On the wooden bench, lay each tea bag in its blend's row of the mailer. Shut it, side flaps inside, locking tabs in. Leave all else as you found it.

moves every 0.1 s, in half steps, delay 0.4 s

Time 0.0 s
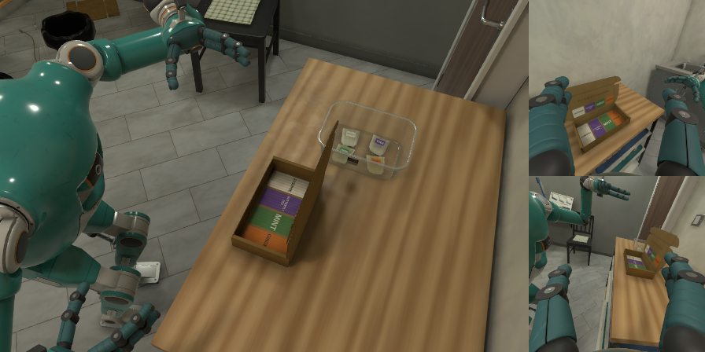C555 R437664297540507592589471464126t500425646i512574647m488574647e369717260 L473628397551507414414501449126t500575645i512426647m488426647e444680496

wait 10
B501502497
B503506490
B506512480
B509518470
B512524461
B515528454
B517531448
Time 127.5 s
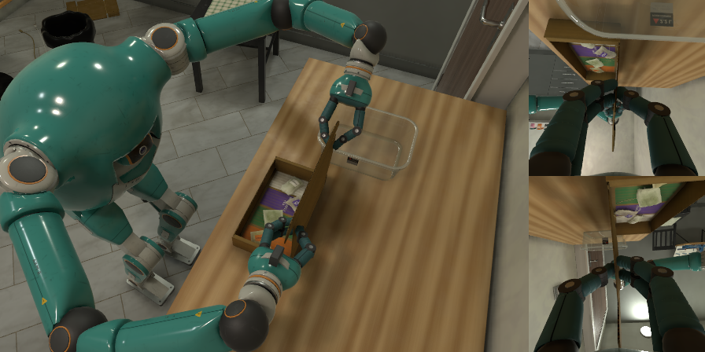C555 R514671336539534585409500542000t500491643i512507644m488508646e421679288 L538673390470564429592500461000t500506645i512493646m488493646e512655489

Rt500514493 L480502503500438500500t500478488i500519490
L480502498500438500500
R500500500 L481502495501442502500t500479488i500518490m500517492
Rt500515492i500489495m500484492 L482502494499442503500
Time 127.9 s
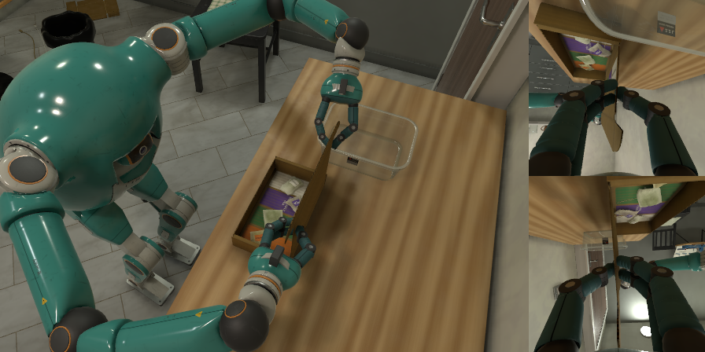C555 R514671336539534586409500542000t500491644i512506644m488508646e421679288 L537673390488564425599500484000t500506645i512493646m488493646e507652498

L483504492498442501500e510484478
Rt500518490i500487494m500482491 L487502489500440500500e524486455
Rt500521488i500485492m500480489 L488502488501440502500e534488432
Rm500480490 L491502485501442502500t500486493i500512494m500511495
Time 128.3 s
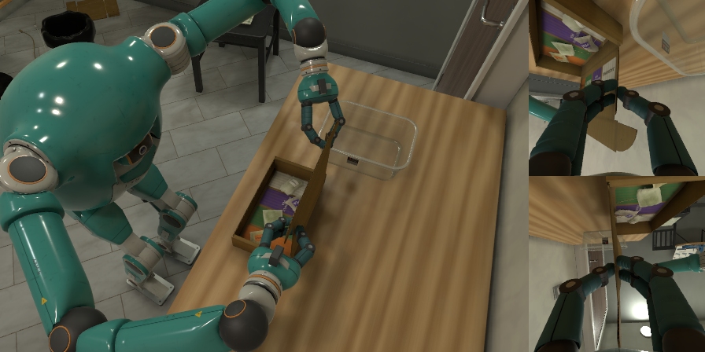C555 R514671336539534586409500542000t500491644i512507644m488508646e421679288 L533673390522565427596499528000t500506645i512494646m488493646e502647505

Rt500514493i500490495m500485493 L492502484500452500500t500497499i500503499m500503499
Rt500513493 L491502482500464500500t500501500i500499500m500499500
Rt500514493 L493502481t500502500i500498500m500497500
Rt500516492i500489495m500484493 L492502479501494502500t500502499i500497500m500496500
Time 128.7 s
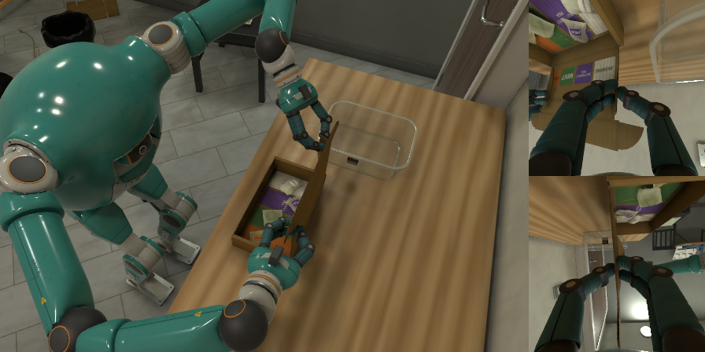C555 R514671336539534585409500542000t500492644i512506644m488508646e421679288 L530673389551564443575500566000t500506645i512494646m488493646e506644497

Rt500518490i500487493m500482491 L492502479t500505499i500495500m500494500
Rt500521488i500485492m500481490 L493502481t500511499i500489500m500490500
Ri500484492m500480490 L494502483t500511499i500491500
Rt500517491i500487494m500483492 L494500487t500509499m500494501
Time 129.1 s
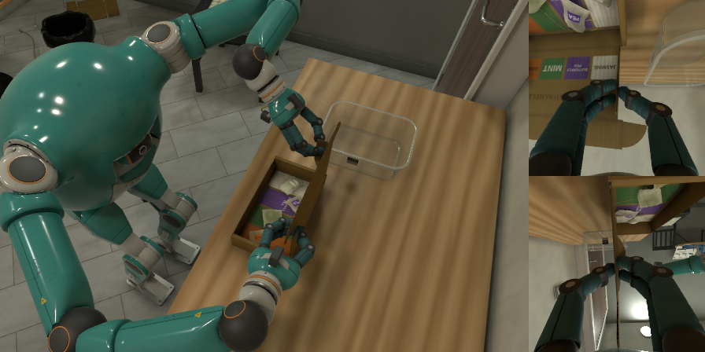C555 R514671335539534585409500542000t500491644i512506644m488508646e421679288 L529673386564564457555500583001t500510646i512492646m488492646e511643483

Rt500513494i500490496m500486494 L497500495
L500500504500502500500
Ri500490495m500486493 L504502514500508500500t500498500
Rt500514493 L509502523500516500500t500496500
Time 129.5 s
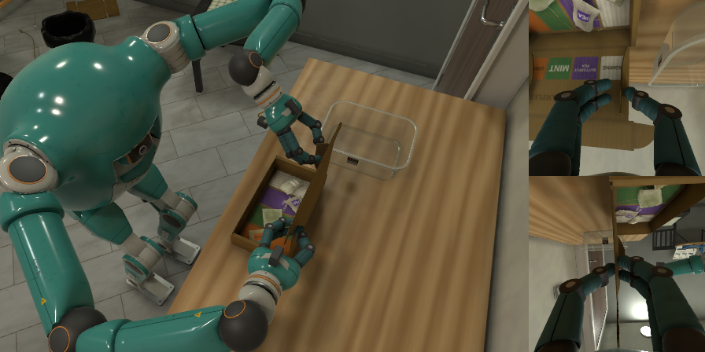C555 R514671335539534585409500542000t500491644i512506644m488508646e421679288 L527673382564564458555500584021t500521645i512483646m488483646e513643477

L517500536500526500500t500495500
L522500540500534500500t500496500
L518500529500538500500t500497500
L511498514500536500500
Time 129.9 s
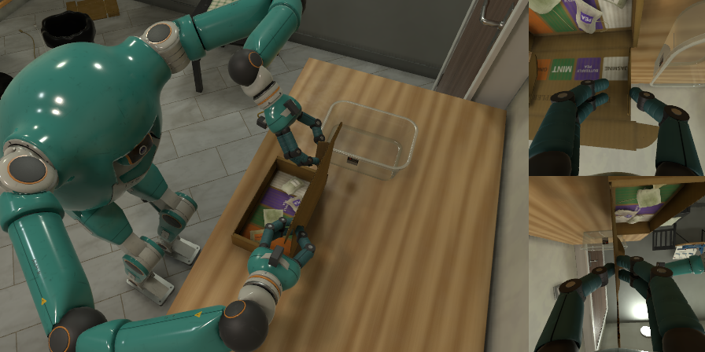C555 R514671335539534586409500542000t500491644i512506644m488508646e421679288 L527673382563564456557500582028t500526645i512481646m488480647e512643479

hold
L501500502500506500500
hold
hold
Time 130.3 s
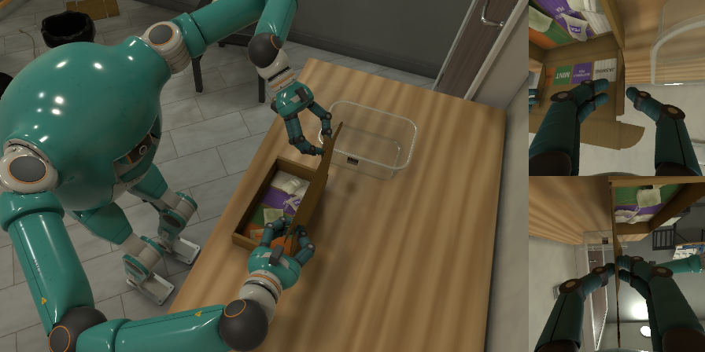C555 R514671336539534585409500542000t500491644i512506644m488507646e421679288 L530674389551564443574500567023t500521645i512481646m488480647e506645496

L496490512500508500500t500502500i500498500m500499500
L492480526500516500500t500505500i500495500m500496499
L495482531497522499500i500495500m500495500
L502490529494528499500
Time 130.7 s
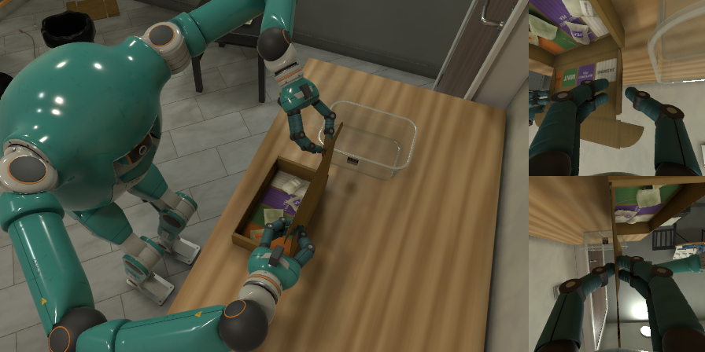C555 R514671336539534585409500542000t500491644i512506644m488507646e421679288 L531673390546564439580500560022t500520645i512481646m488480647e504645500

L512500523490536499500
L520506518487540498500
L527510517486540497500
L526510515485540495500
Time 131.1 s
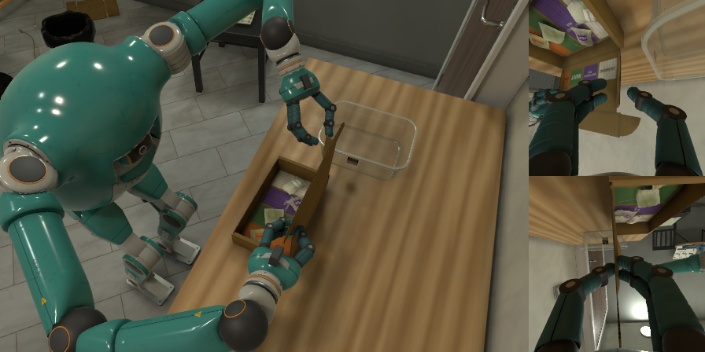C555 R514671336539534585409500542000t500491644i512506644m488507646e421679288 L530670394539564434586500551030t500524645i512477646m488478646e500644506

L523510511485542495500
L524508504486548497500
L524506493484556500500e549552458
L520506483482560502500
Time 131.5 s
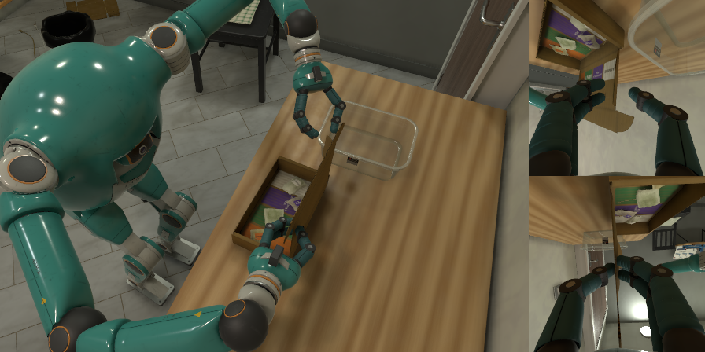C555 R514671336539534585409500542000t500491644i512506644m488507646e421679288 L533671398520557420597502526032t500525645i512476646m488476647e494645514

L520506479482560504500
L519502477483560503500
L519504477485558502500
L515504482489542502500
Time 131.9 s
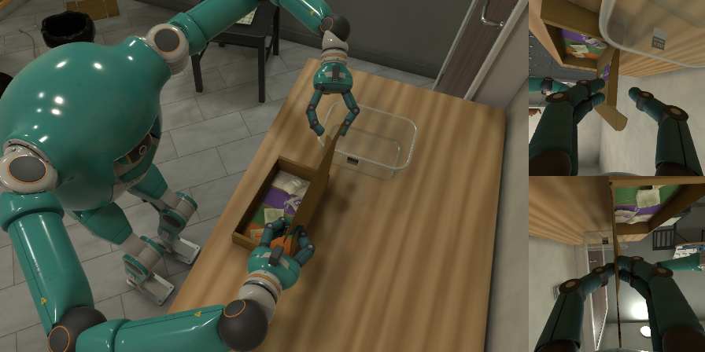C555 R514671336539534585409500542000t500491644i512506644m488507646e421679288 L538673399491548413600502490032t500525645i512476646m488476647e499652510

L505502490496520500500
hold
hold
hold
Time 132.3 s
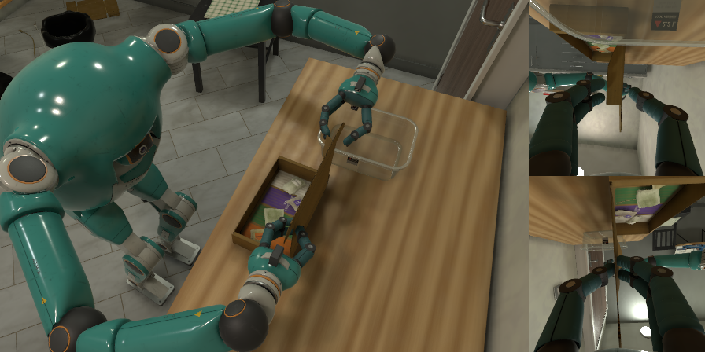C555 R514671336539534585409500542000t500491644i512506644m488507646e421679288 L541674395451536420585501448032t500525645i512476646m488476647e513664488

hold
L502500499
L508502498500502500500
L511502495500504500500
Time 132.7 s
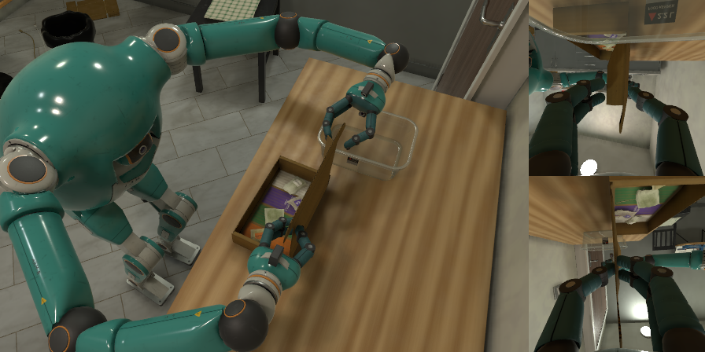C555 R514671336539534585409500542000t500491644i512507644m488507646e421679288 L541674393444534424580500441032t500525645i512476646m488476647e515666482

L509502492500504500500
L504500491
L501500490
L498500489
L495500491
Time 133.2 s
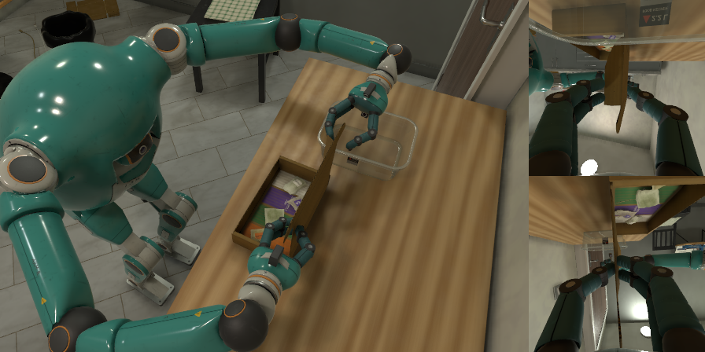C555 R514671336539534585409500542000t500491644i512507644m488507646e421679288 L543674393443534425580500439032t500525645i512476646m488476647e515666479

Rt500513493i500489494 L491500494
L491500494
L491500494
L491500494
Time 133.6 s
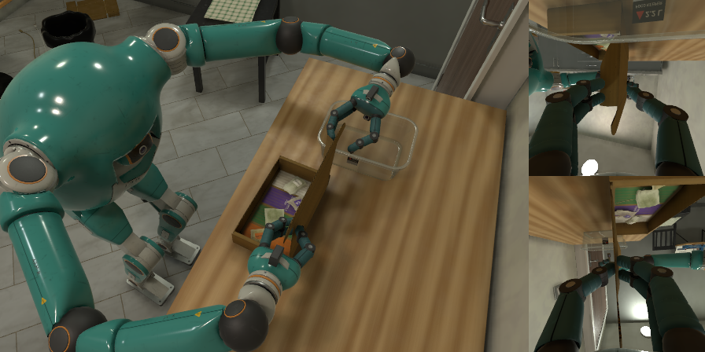C555 R514671336539534585409500542000t500491644i512507644m488507646e421679288 L543674391442534426579500439032t500525645i512476646m488476647e516666476

L491500494
L490500492
L492500491
L494500490
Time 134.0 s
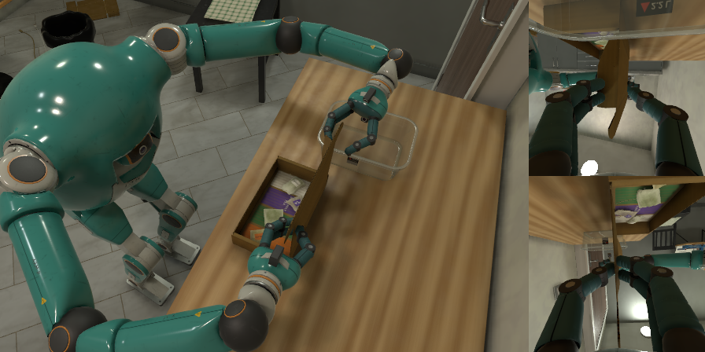C555 R514671336539534585409500542000t500491644i512506644m488507646e421679288 L541674389442534426579500439032t500525645i512476646m488476647e516666477

L496500493
L498500497
hold
hold
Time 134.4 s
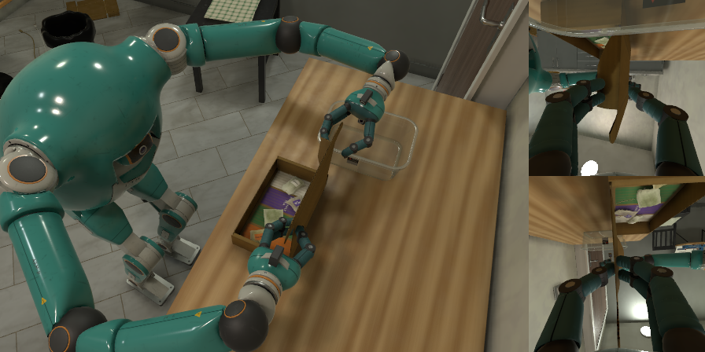C555 R514671336539534585409500542000t500491644i512506644m488507646e421679288 L539674388442534426579500439032t500525645i512476646m488475647e516666478

hold
L497502495
L495502491
L494504490m500501499
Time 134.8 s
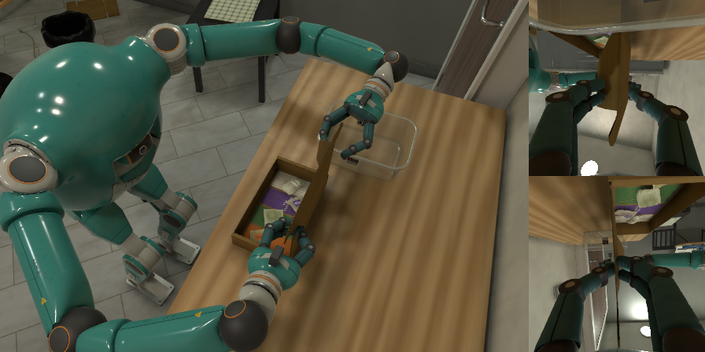C555 R514671336539534585409500542000t500491644i512506644m488507646e421679288 L539674387442534426579500439033t500525645i512476646m488475647e516666477

L494504490t500501500
L495502491501498502500t500497499i500503499m500503499
L496502493501496502500t500492498i500506498m500506499
L494502494500494500500t500485496i500511497m500511498
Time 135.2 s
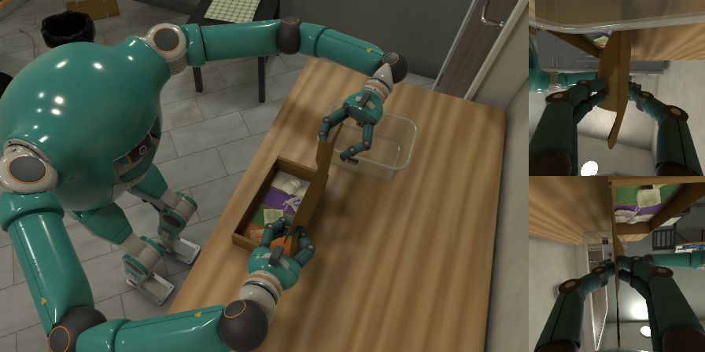C555 R514671336539534585409500542000t500491644i512506644m488507646e421679288 L538674386442534426579500439033t500525645i512476646m488475647e516667477

L494502494500492500500t500486495i500511497m500512497
L494502494500490500500t500495499i500504500m500505499
L495500496500490500500t500501501m500502500
L497500495500490500500t500503503i500498502m500501501
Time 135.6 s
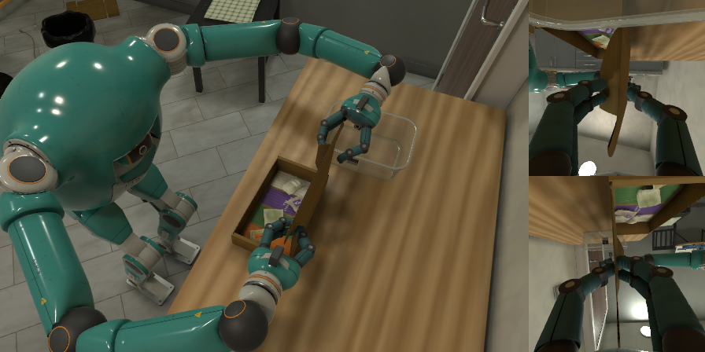C555 R514671335539534585409500542000t500491644i512506644m488507646e421679288 L537675384443534425580501440024t500520644i512479645m488479645e516667477

Rt500514493i500488494m500486493 L498500492500490500500t500503502m500500501
Rt500513494i500489494 L499500494500490500500
L497500495500490500500
L497500495500492500500
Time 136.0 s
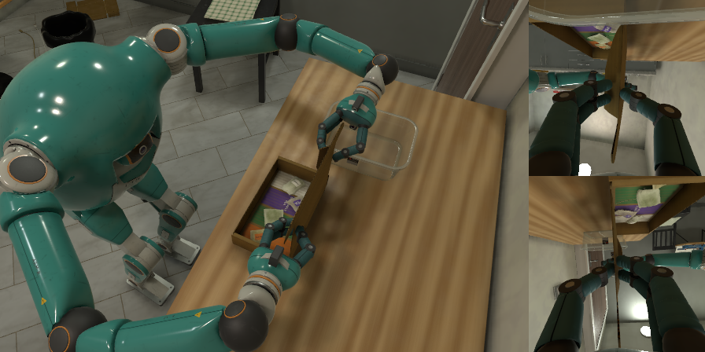C555 R514671336539534585409500542000t500491644i512506644m488507646e421679288 L536675383449534421584500446011t500514642i512486644m488485644e515667482

L497500495500492500500
L499500494500492500500
L500500496500494500500t500498500i500501500m500502500
L501500497i500502500m500503500
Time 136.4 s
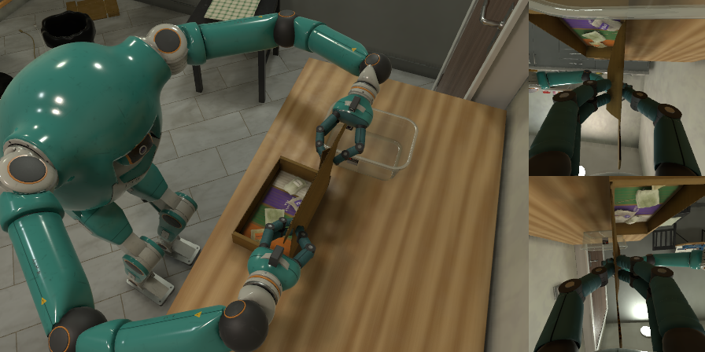C555 R514671336539534585409500542000t500491644i512506644m488507646e421679288 L536675382455534418588500452014t500516644i512485645m488484645e514667485

Lt500497500
Lt500496499i500503499m500504499
Lt500495498i500503499m500505499
Lt500495498i500504499m500506498
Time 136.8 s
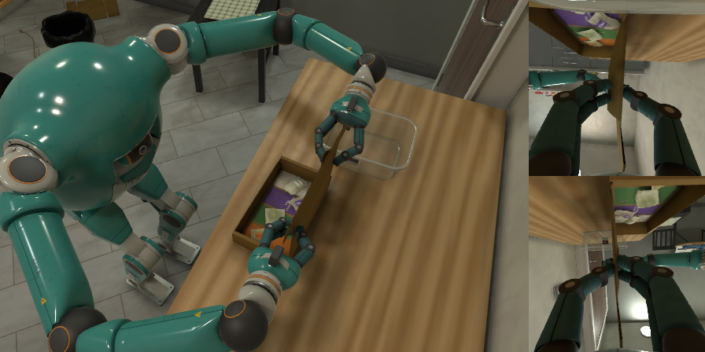C555 R514671336539534585409500542000t500491644i512506644m488507646e421679288 L536675381459534416590500456014t500516644i512485645m488484645e513666487

Lt500495498i500504499m500507498
Lt500495498m500507498
Lt500494498i500503499m500507498
Lt500494498i500504499m500507498
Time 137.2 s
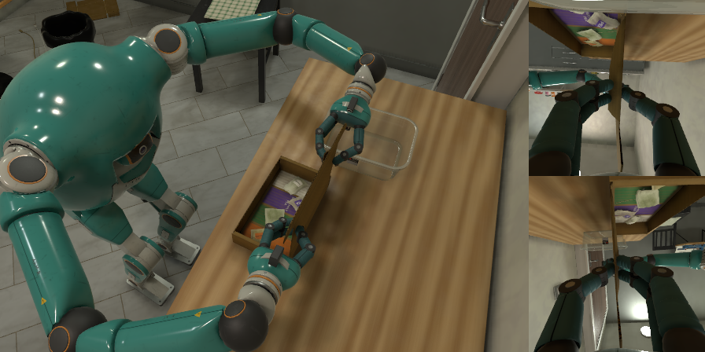C555 R514671336539534585409500542000t500491644i512506644m488507646e421679288 L536675381459534416590500456009t500513644i512488645m488486646e513666487

Lt500494498i500505499
Lt500494498i500506498m500507498
Lt500492498i500507498
R497500499499500498500t500512495i500490495m500487494 L498500501499498498500t500491497i500507497m500508497
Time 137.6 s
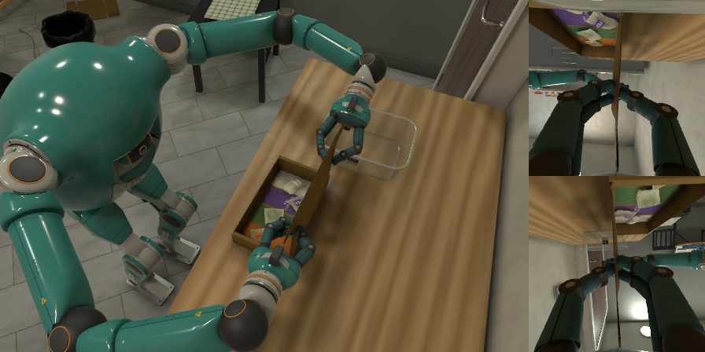C555 R514671336539534585409500542000t500491644i512506644m488507646e421679288 L536675380459534416590500456002t500510643i512491644m488490645e513666487

R494502501498502497500t500511495m500488494 L494502501499498494500t500490496i500508497m500509497
R488504503494502490500 L488504503496500486500t500490495i500509496m500510496
R480506505490500480500 L480504505494504478500
R470508509486498469500t500513494i500489495m500487494 L472506508494510466500t500488495i500510496m500511496
R465512512483498461500t500515493i500488494m500485493 L466510509493514458500t500487494i500512495m500512495
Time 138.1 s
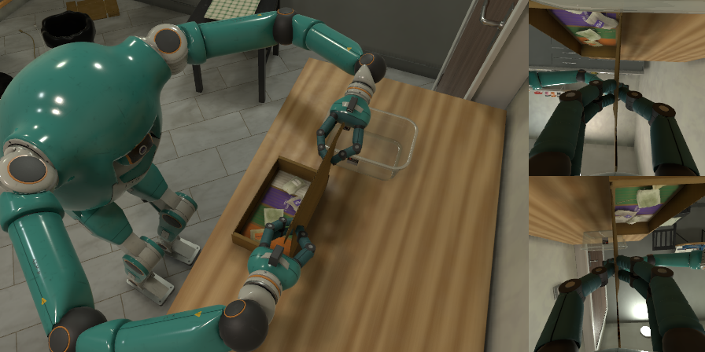C555 R514671336539534585409501542000t500491644i512506644m488507646e421679288 L536675380459534415590500457000t500508643i512492645m488491645e513666488

R463516513481498458500t500517492i500486493m500484492 L462514511491514451500t500486493m500512495e485486533
R463520513480498456500 L462518511492514449500t500485492i500513494m500513494
R463524513479498454500m500483492 L462522511494512445500t500484492i500514493m500513494
R465528512481498453500 L464526510494512445500t500484492i500515493m500514494
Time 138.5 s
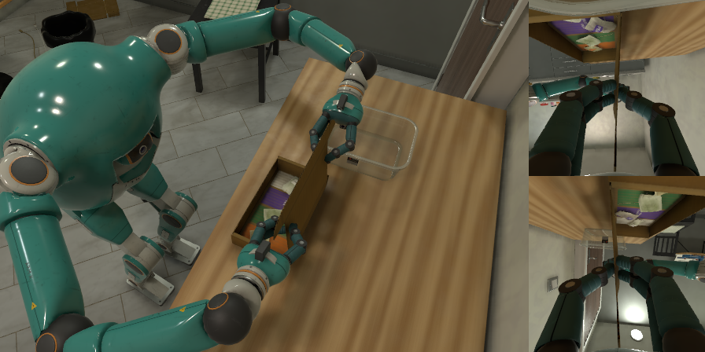C555 R510671337545534583411517542000t500490644i512506644m488507646e415682285 L532675382463537415587483454000t500508643i512492644m488492645e511666492

R468530513482498455500 L466528509492510449500
R472528512481498458500 L470530509488508453500
R478524511484498463500 L475526506489506462500i500516492
R484520508489500471500 L482522504491504470500
